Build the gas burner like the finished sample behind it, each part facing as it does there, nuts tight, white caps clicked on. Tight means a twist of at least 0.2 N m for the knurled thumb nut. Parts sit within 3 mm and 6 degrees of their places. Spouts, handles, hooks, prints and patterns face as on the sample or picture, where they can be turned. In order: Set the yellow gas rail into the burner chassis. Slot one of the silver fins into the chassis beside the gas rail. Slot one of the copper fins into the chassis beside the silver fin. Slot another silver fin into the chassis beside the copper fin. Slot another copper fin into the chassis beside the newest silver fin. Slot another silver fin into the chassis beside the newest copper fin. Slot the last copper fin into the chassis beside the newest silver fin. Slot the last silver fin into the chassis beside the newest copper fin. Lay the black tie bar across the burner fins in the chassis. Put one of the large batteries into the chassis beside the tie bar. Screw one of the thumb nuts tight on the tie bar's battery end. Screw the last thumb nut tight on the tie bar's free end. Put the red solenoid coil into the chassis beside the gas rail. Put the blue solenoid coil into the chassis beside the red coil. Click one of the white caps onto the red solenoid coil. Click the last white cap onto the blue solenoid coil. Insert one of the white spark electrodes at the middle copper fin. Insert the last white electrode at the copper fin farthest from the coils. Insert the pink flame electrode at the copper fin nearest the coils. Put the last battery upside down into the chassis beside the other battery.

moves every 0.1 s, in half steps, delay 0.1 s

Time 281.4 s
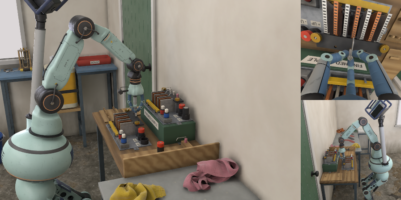C519 R478667694499600499502501600009t500486646i510505647m489506646e420551661

R500512502
R500510500
R500510500
R500512500
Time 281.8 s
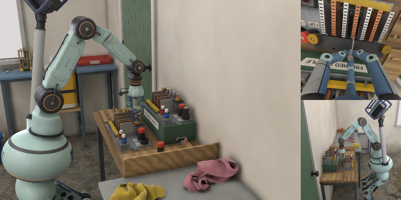C519 R478670694499600498504502600009t500486646i510505647m489506646e421552662

R500512500
R500512500
R500510500
R500510500
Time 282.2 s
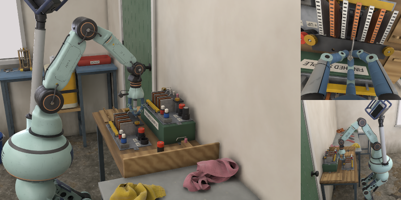C519 R478673694499600498504502600009t500486646i510505647m489506646e422553663

R500510500
R500506500
R500502500500500502500
R500500500500500500500t500510495i489492493m509493494
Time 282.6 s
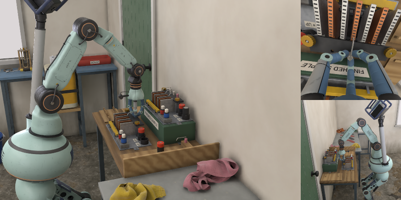C519 R479674694499600499504501600009t500486646i510505647m489506646e423554663

hold
hold
Rm509493495
hold
